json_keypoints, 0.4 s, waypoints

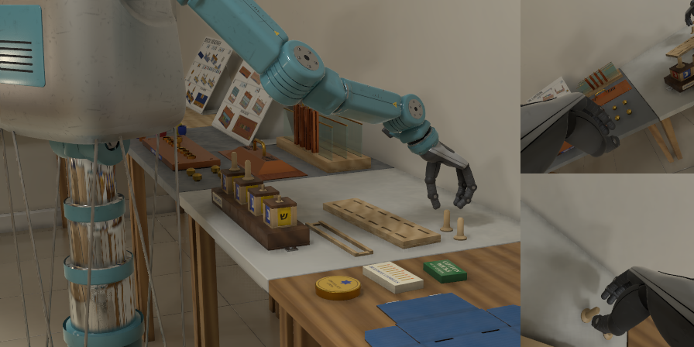R 455 -581 63, 0 0 -100, 77 -64 0, 32, tips 15 23 125, 21 70 125, 4 71 125. L 338 285 218, 0 -15 -99, -94 34 -5, 12, tips 15 -33 124, 21 -60 126, 4 -61 125. Base. Camera -1142 -1380 553, 75 61 -23, 63 -78 -3
{"right": {"points": [455.2, -580.6, 182.7, 435.4, -564.3, 62.6, 475.2, -597.8, 62.8], "thumb": [15.1, 23.2, 124.6], "index": [21.0, 69.8, 125.4], "middle": [4.3, 70.6, 125.5]}, "left": {"points": [337.5, 303.0, 336.2, 322.5, 290.3, 216.7, 352.8, 279.3, 218.4], "thumb": [15.2, -33.2, 124.2], "index": [21.3, -60.4, 125.6], "middle": [4.4, -60.6, 125.0]}, "base": [0.0, 0.0, 0.000]}

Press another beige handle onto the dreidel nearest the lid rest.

{"right": {"points": [457.3, -577.9, 151.3, 442.9, -566.4, 31.2, 471.7, -590.6, 31.4], "thumb": [15.3, 31.7, 124.7], "index": [21.0, 62.5, 125.4], "middle": [4.4, 62.3, 125.5]}, "left": {"points": [337.5, 303.3, 336.0, 322.7, 290.6, 216.6, 352.6, 279.7, 218.3], "thumb": [15.3, -32.7, 124.2], "index": [21.3, -61.1, 125.6], "middle": [4.4, -60.7, 125.0]}, "base": [0.0, -0.1, 0.000]}
